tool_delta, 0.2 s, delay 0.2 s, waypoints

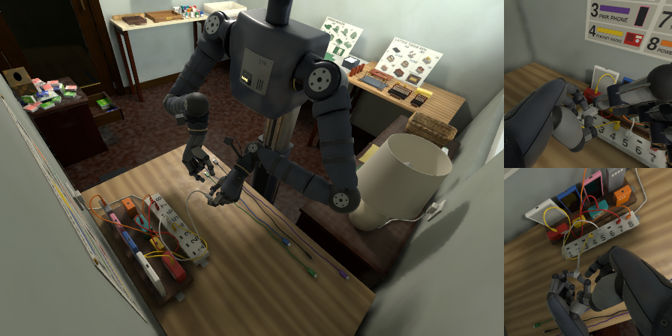R -78 588 513, 62 59 -51, -72 68 -9, 15, tips 15 26 125, 15 68 125, 6 43 74, -10 40 66, -21 39 59. L -66 660 472, -69 72 -10, -3 12 99, 3, tips 18 -34 106, 19 -58 108, 6 -45 63, -10 -42 56, -22 -42 51. Base. Camera 856, 9 72 69, 99 -12 0

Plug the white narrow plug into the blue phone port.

R501500509499500500499t500500500i500500500m500500499r500500500l500500500 L499501500500500500497t500494497i501506497m500501500r500501501l500500500 B500500500
